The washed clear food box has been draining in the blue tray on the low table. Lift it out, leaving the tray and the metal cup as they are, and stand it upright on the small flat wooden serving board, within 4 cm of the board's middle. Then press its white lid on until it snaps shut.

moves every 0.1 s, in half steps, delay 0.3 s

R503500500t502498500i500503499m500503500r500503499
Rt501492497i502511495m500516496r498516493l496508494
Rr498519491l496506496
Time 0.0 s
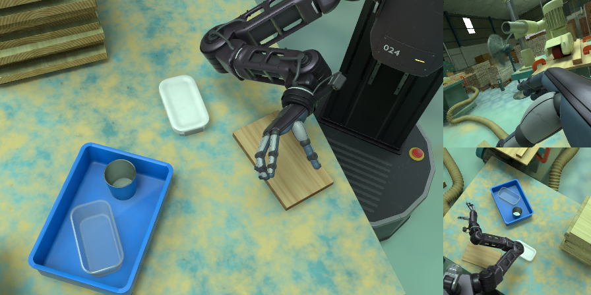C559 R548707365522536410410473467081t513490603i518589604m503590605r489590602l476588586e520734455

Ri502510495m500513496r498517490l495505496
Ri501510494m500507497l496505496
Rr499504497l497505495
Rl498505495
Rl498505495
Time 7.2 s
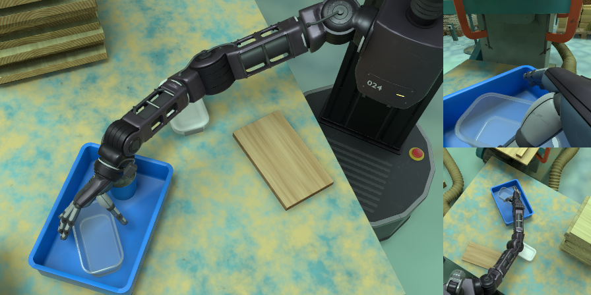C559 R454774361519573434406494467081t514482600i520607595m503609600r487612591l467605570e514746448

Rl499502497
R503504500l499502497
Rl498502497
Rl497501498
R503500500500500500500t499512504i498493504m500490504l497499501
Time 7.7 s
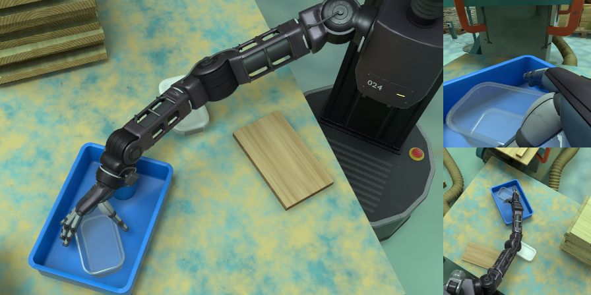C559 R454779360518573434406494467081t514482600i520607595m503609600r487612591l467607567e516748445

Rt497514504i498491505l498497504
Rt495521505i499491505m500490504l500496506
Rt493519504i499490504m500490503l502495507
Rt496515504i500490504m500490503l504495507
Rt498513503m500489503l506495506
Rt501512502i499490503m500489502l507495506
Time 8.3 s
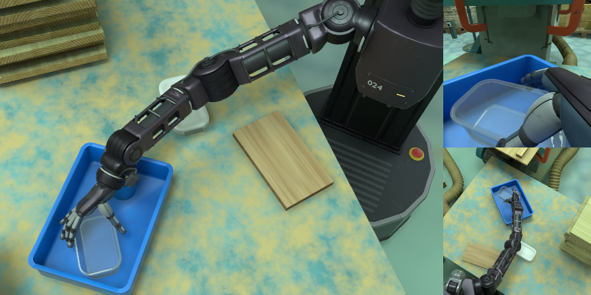C559 R454779360518573435406494467081t514490603i518599599m503599604r487612591l464607566e516748444

Rt502511502i499491503m499489502l506496505
hold
hold
R503502500
R503496500t495511502l495502498
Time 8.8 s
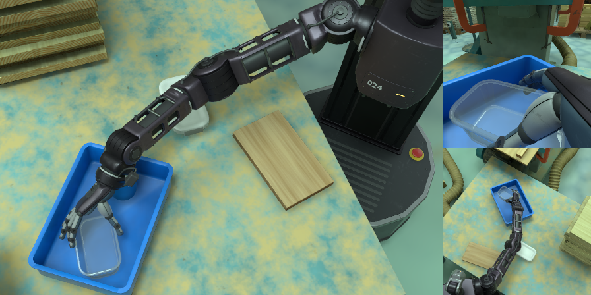C559 R454779360518573434406494467081t517494604i519595601m504592606r487612591l470602573e516748445

R503488500t492512502l493503496e499486501
R503476500t491512502l493502496e499474501
R503460500t493513502l495501497e500464500
R504450501t497513502l498502497e499458501
R504442501t501514502l502503497e499452501
R501444501e499450501
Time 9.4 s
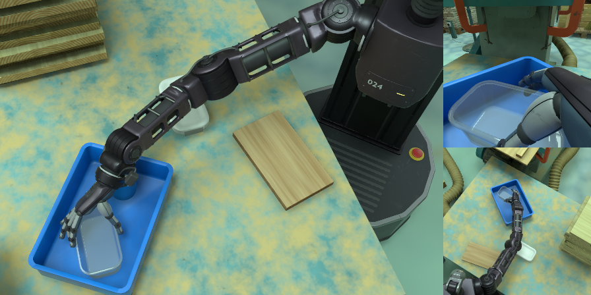C559 R454777360518574435406494467081t512494604i519594601m502591606r487612591l464605569e515746445

R501448501t510512502l507499502e500454500
R501454501t511511502l505497505e500456500
R503456500l502496505e500458500
R503458500t503510502e500460500
R503458503t497510502m501495501l499499501e500462500
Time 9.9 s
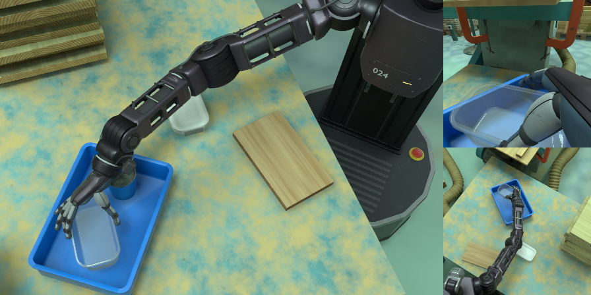C559 R454765360519573435406495467081t513495604i519594601m502591606r487612591l466607566e515735445

R503454503t492510502i500492502m502495501e500458500
R503454500e500456500
R503458500e500460500
R501460501e500462500
R503458503t500510502i499495501e500462500
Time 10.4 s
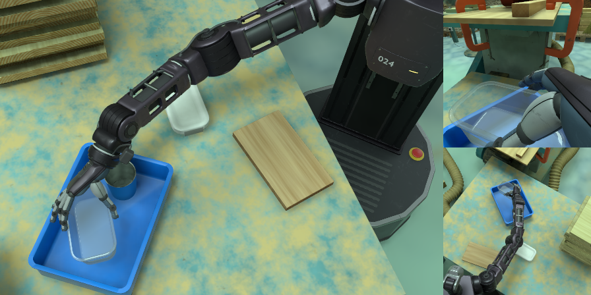C559 R454755360519573435406495467081t518494604i519593602m502590606r487612591l468604571e515724445

R503456500i499494501l499499502e501458499
R503454500e500458500
R503460500t498510502l499498503e500462500
R503462503t496511502l500499501e500464500
R504460501t494511502l500502497e501460499
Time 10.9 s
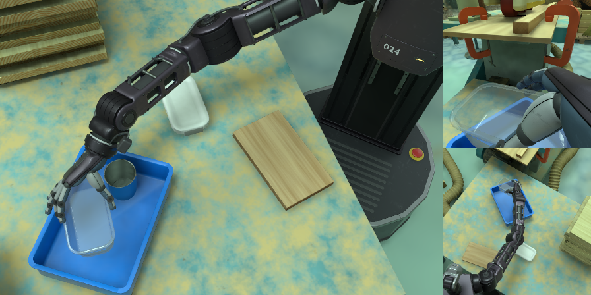C559 R454745360519573435406495467081t515494604i520588602m502591606r487612591l468604571e515714445

R504450501e500454500
R503450500e500452500
R501454501e500456500
R501458501e500460500
R504460501e500462500
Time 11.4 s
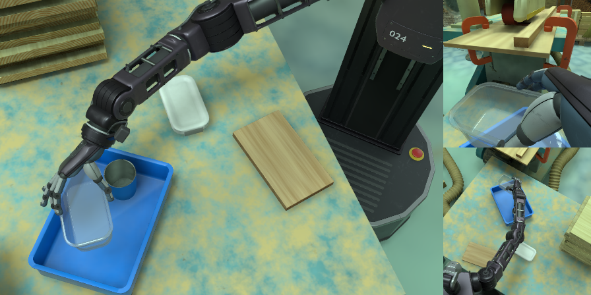C559 R454733360519573435406495467081t513494604i520587602m502591606r487612591l466605569e515702445

R504462501e501462499
R504468501e503462497
R503478500e503474497
Re501488499
R501496501
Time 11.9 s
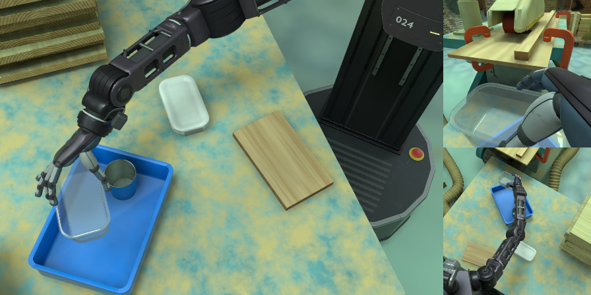C559 R454725360519573435406495467081t512494604i520587602m502591606r487612591l466606568e515694445

hold
hold
hold
R506496503
R520502511500496500500
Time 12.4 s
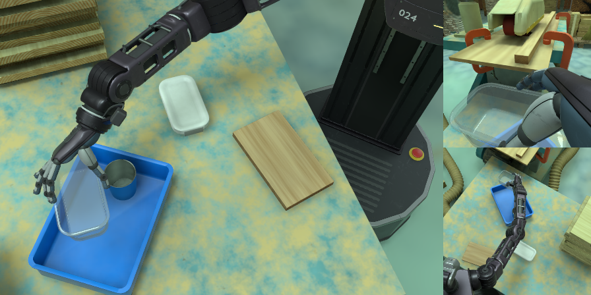C559 R454722360519573435406495467081t511494604i520587602m502591606r487612591l466606568e515691445

R540510523500490500500
R564520538500482500500
R583526547500478500500
R595532553500474500500
R600534555500472500500
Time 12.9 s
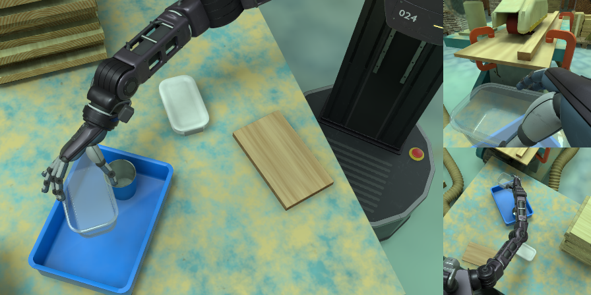C559 R459724363521573436407495463081t511494604i520587602m502591606r487612591l467606568e514693450

R603534558500470500500
R603534558499470499500
R605534557499470499500
R603536555500472500500
R603536555500472500500
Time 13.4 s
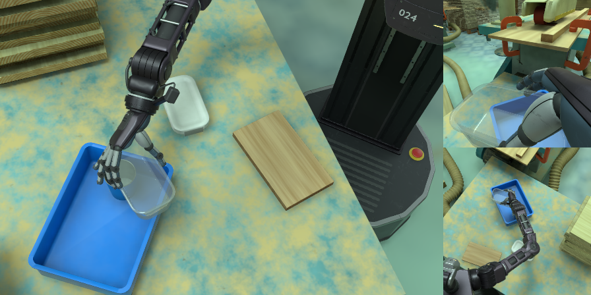C559 R482733376534574442417494444081t511494604i520587602m502591606r487612591l467606568e513697474

R602536557501472499500
R602534557501472499500
R602534557500472500500
R603534555500472500500
R603534555500472500500
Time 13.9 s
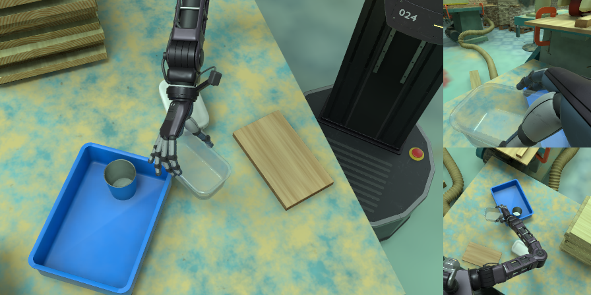C559 R507742390547573451433494426081t511494604i520587602m502591606r487612591l467606568e514692490

R603534555500472500500
R605536554500474500500
R605534554500474500500e513512521
R605534554500472500500e518526524
R599538551501474499500e523536528
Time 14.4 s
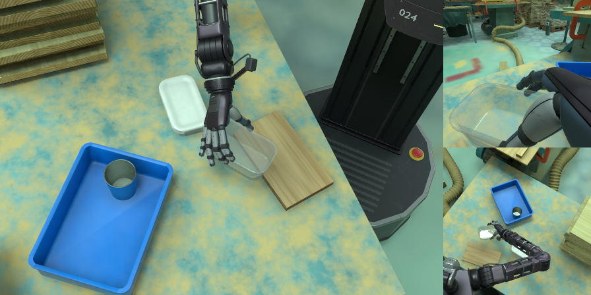C559 R531750405557574463451494413081t511494604i520587602m502591606r487612591l467606568e514686498

R588542545500476500500
R566552533500482500500
R544558521500488500500
R523554509
R508544503
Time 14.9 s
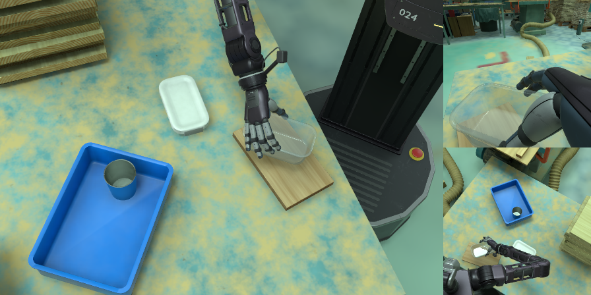C559 R555760418563573476471494405081t511494604i520587602m502591606r487612591l467606568e519692504

R503526500
hold
hold
R500500497
hold
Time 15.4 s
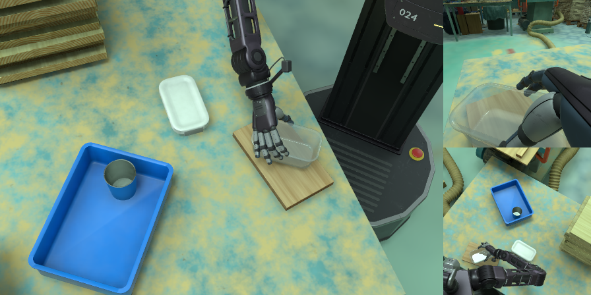C559 R559771420564573478474494404081t511494604i520587602m502591606r487612591l467606568e528706508

R501502499
R501506499
R501510499
R501512499
R501512499
R501512499
R500512500
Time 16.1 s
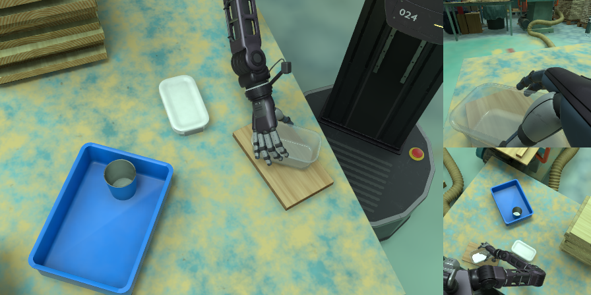C559 R559772420564573478474494404081t511494604i520587602m502591606r487612591l467606568e529707508

R500512500
R501510499t503511502
R501498499t503510502l500501498
Rl500502497
Rl499502497
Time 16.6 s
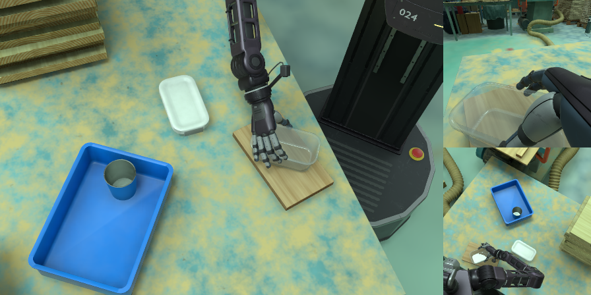C559 R559775420564573477474493404081t511494604i521587602m502591606r487612591l467606568e532710508

Rt499510502i498495501
Rt498510502l500499501
hold
Rt504489497i501510497m500510497r500502498l501497504
Rt502489497i502508497l501497504
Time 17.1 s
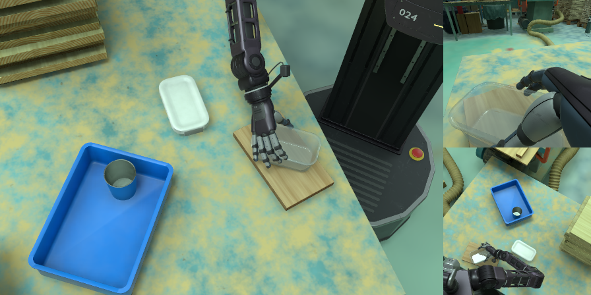C559 R559775420564573478474494404081t514494604i521587602m502591606r487612591l466608565e531710508

Rt503490497i502510496m501510496
Rt500496499i501509496m501510496
Rt497499499i499509495m501510495
Rt496500500i499509495
Rm500505498
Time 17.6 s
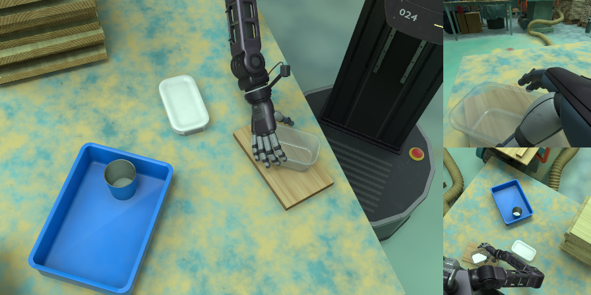C559 R559775420564573478474494404081t515485601i522595599m502601603r487614589l468604570e531710508

Ri499503498
Rt499500500i499502499m500503499
Rm500503499
hold
Ri500502499
hold
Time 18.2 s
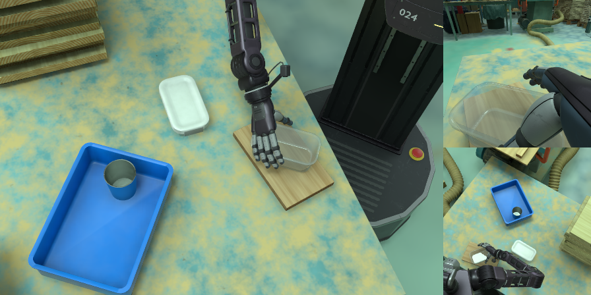C559 R559775420564573478474494404081t511484601i521608593m503614598r487614589l468604571e531710508

R501496499i500502499
R503480500i500501499
R500460500
R492436503501504501500
R477428508501510501500
R452452520501520501500
R428486530503530500500
R411510541504536501500
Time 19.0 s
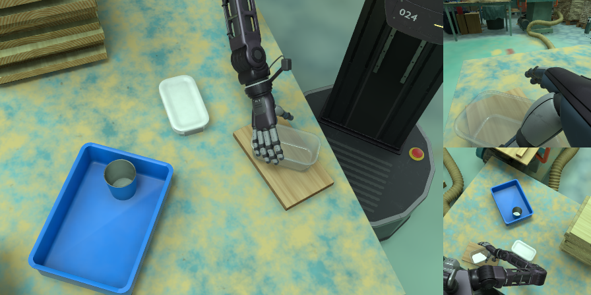C559 R558768420564574477473494404081t511484601i521611591m503615597r487614589l468604571e525702508

R407520545504538504500
R407524548504540504500
R409526548504540504500
R415524551504540504500
R421524554504540504500
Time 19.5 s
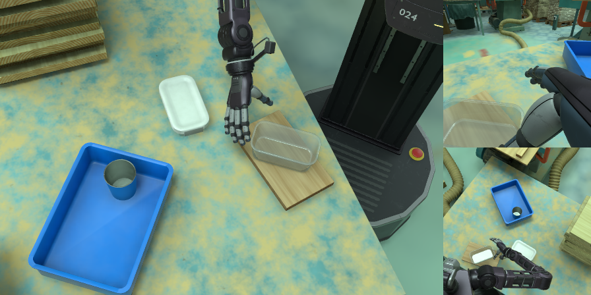C559 R540763428556575465451496413081t511484601i521611591m503615597r487614589l468604571e529694518

R426524556506540503500
R432524556506540503500
R438524556504538504500
R440522556504536504500
R449520554503534503500
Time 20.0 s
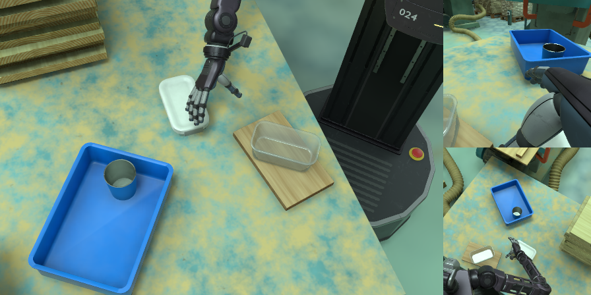C559 R519769440540578451425497434081t511484601i521611591m503615597r487614589l468604571e539697526

R456518547503530503500
R463514537503524503500
R472512528504520501500
R484506516
hold
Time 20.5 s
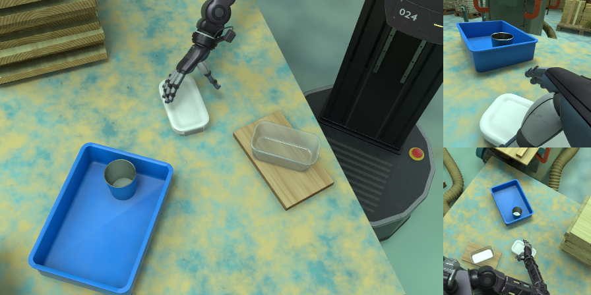C559 R505774454522580444409496459081t511484601i521611591m503615597r487614589l468604571e545698530

hold
hold
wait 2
R500500497
R499500496
hold
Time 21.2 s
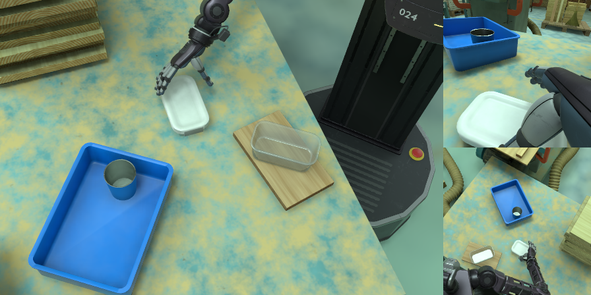C559 R500776458517581444406497467081t511484601i521611591m503615597r487614589l468604571e544697530

hold
hold
R497512492506502503500e480498486
R494528486513502504500e455492469
R492544483514502506500e451500459
R493552484513500504500e465516459
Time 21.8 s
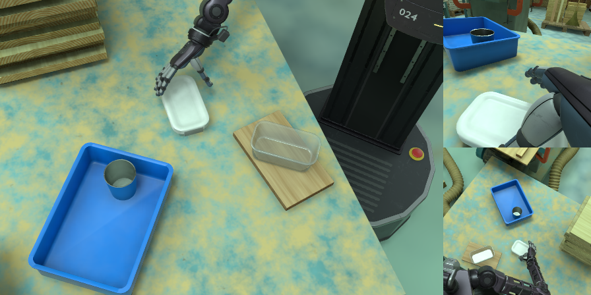C559 R500776457517581444406497467081t511484601i521611591m503615597r487614589l468604571e543697530

R496546487508500503500e487530470
R500536492e503532483
R503522497
hold
Rt503500500
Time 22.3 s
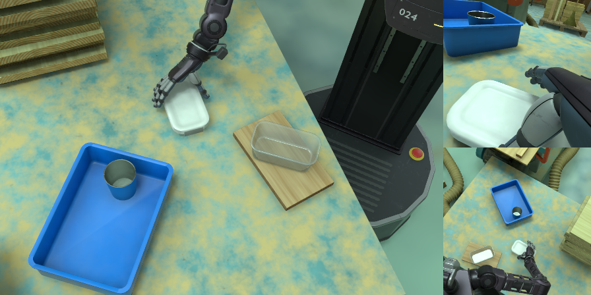C559 R498787454513586452406496467081t511484601i521611591m503615597r487614589l468604571e536701521

R501500499t506500500l500500501
hold
Rt505500500i499497503m500491505
Rt503510504m500490506l499501499
Rt495511504i499497503m500490505l499502497
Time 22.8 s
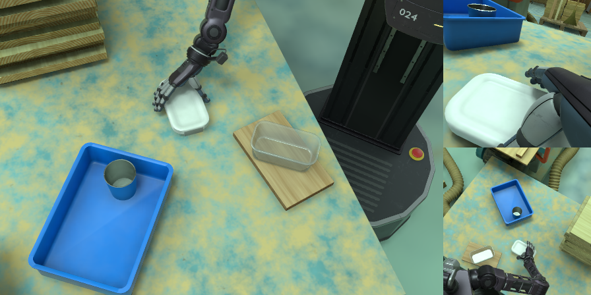C559 R499789454514587452406497467081t514483600i521611591m503615597r487614589l468604571e536702521

Rt492512503i499494504m500490504l498502497
Rt486509501i499493505m500490504l498502497
Rt486505500m500490504l499502497
Rt488505500i499496503m500489504l501500500
Rt492505500i499493503l501499502
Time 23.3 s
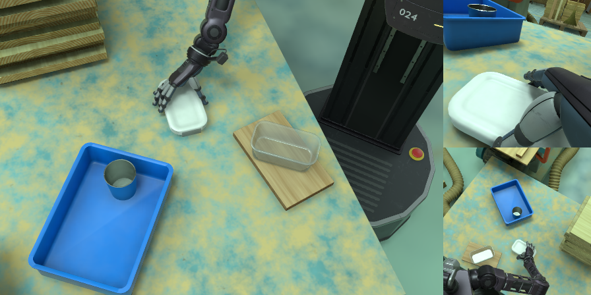C559 R499789454513587452406497467081t516490603i520607595m503604603r487614589l467606569e536702521

Rt496507501i499493504m500491503l501498503
Rt497508502i499496502m500494502l501498503
hold
hold
R503482500i499495502
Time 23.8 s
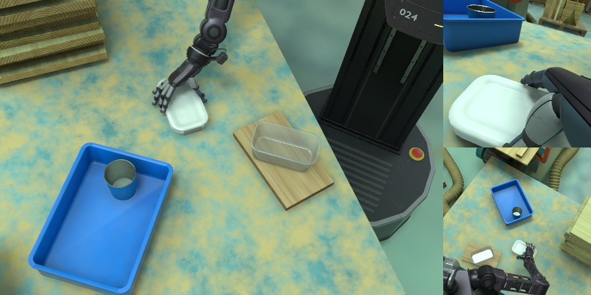C559 R498788454513587452405497468081t508489602i519599599m503600605r487614589l467606568e536702521

R503456500m500494502
R506424492499494501500t499508502m500493502
R518410482499488501500t502508503i499500500m500492502l500500499e473418510
R535418465499476501500t502506502i500501500m500492502e504452524
R548434452497466503500m500492502l500499501e525492528
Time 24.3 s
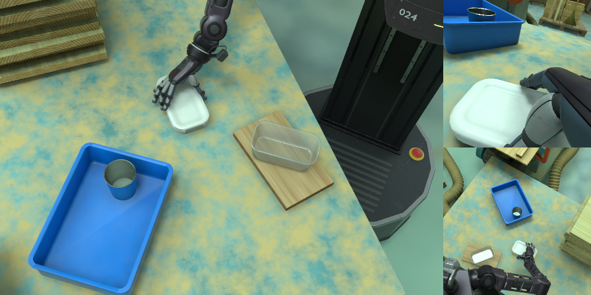C559 R498785454513587452405497468081t506489602i518596601m502599605r487614589l468605570e533697521

R555450445494460503500e521506518
R560462444494458503500e500500500
R562472444496456504500
R565480446496456504500
R568484449496458504500
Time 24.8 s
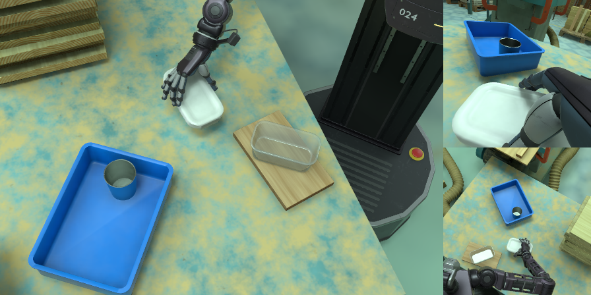C559 R507767446522586454414494449081t508491603i518594602m502598605r487614589l468604571e533687525

R572488451497458503500
R575494453497458503500
R574498455497460503500e466500455
R568500461497464503500e469502455
R559500466497468503500
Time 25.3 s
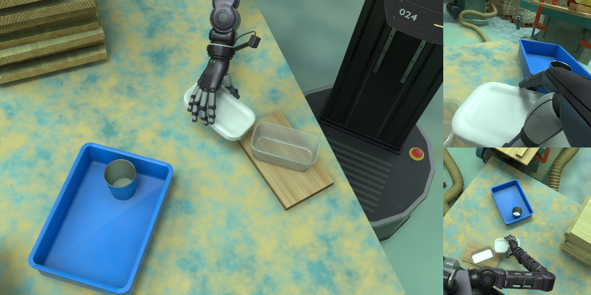C559 R524762433534586462438490422081t508491603i518594602m502598605r487614589l468604571e527685519

R548500472497474500500
R540498477497480500500
R523500486
hold
hold
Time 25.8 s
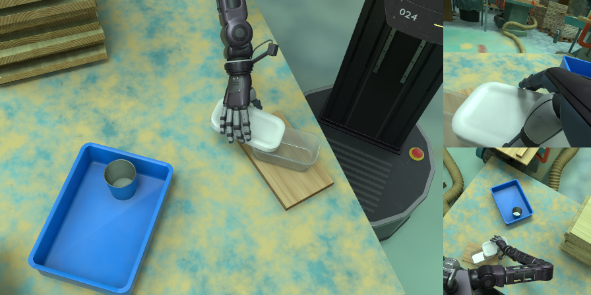C559 R540762425543586471464486408081t508491603i518594602m502598605r487614589l468604571e520686509

hold
R516498499497500494500
R533496499494498489500
R548496500490498482500
R555494499487500479500
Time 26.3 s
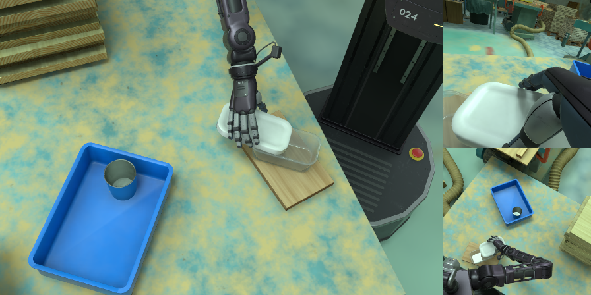C559 R542762423544585472468486406081t508491603i518594602m502598605r487614589l468604571e519687507

R557494497486500477500
R554498497487500482500
R544510496492500486500
R533520496494500492500
R518524496
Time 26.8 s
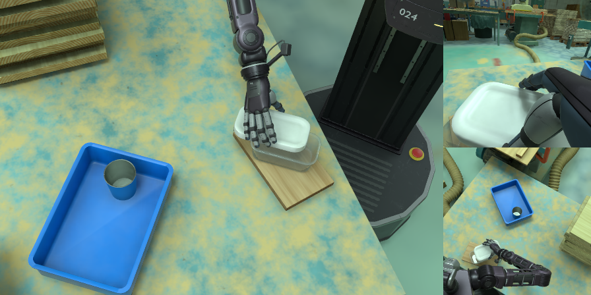C559 R554761423556575466467483407081t508491603i518594602m502598605r487614589l468604571e527696514

R507524499
R503522497
R501520499
R506514497
R510510496501500501500
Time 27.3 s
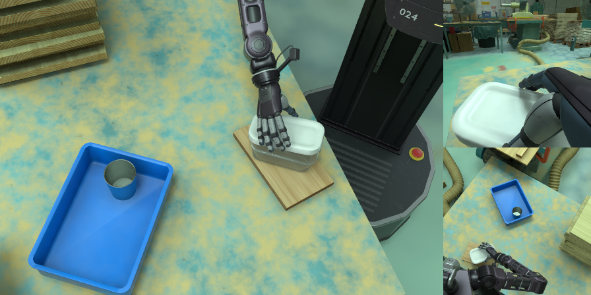C559 R561765422561570462466480408081t508491603i518594602m502598605r487614589l468604571e535706516

R511508494504500507500
R510508496504500513500
R507508496504500513500
R504506496503500511500
R503504492504500507500
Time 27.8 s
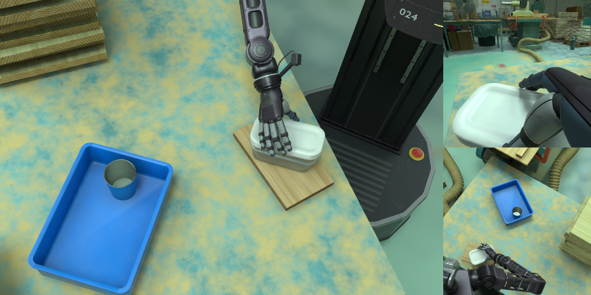C559 R562768422560571463466481408081t508491603i518594602m502598605r487614589l468604571e535708515

R499504487507500501500
R500506486511498497500
R499508490517500494500
R499512493520500494500
R497516497520500494500
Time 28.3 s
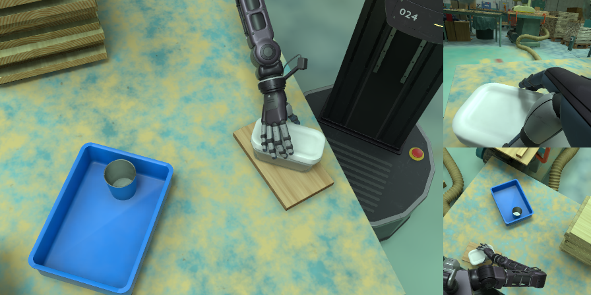C559 R563770420554577466467482407081t508491603i518594602m502598605r487614589l468604571e529705509

R497516500514500497500t497507502l498498502
Ri498497501l496497503
Rt497507502i498498501m499492502l495496504
Rt497508502
Rl495496504
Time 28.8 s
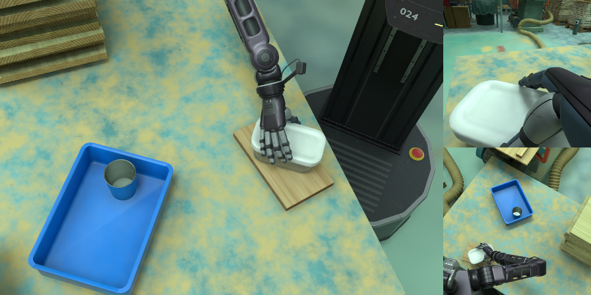C559 R562771419557579475467494406081t511489602i520596601m504598605r487614589l470605570e520699499

R501504501
R503490503
R503480503500502494500
R503470503496502493500l501501499
R504468501489502491500t499508502i500498501l504503497
